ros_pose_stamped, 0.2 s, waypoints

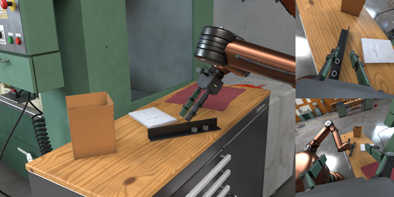R 507 -99 495, 2 88 -47, 100 -1 3, 138. L 599 284 77, 32 56 -76, 87 -50 0, 44. Camera -146 1268 539, 66 -68 -30, -73 -69 -4
right_pose: {position: {x: 0.5070, y: -0.0993, z: 0.4946}, orientation: {x: -0.603, y: -0.608, z: -0.376, w: 0.354}}
right_gripper: {position: 0.1380}
left_pose: {position: {x: 0.5987, y: 0.2845, z: 0.0773}, orientation: {x: -0.813, y: -0.470, z: -0.297, w: 0.172}}
left_gripper: {position: 0.0439}

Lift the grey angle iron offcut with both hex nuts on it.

right_pose: {position: {x: 0.5072, y: -0.0993, z: 0.4945}, orientation: {x: -0.603, y: -0.608, z: -0.377, w: 0.354}}
left_pose: {position: {x: 0.6004, y: 0.2878, z: 0.0670}, orientation: {x: -0.813, y: -0.470, z: -0.297, w: 0.172}}
left_gripper: {position: 0.0340}
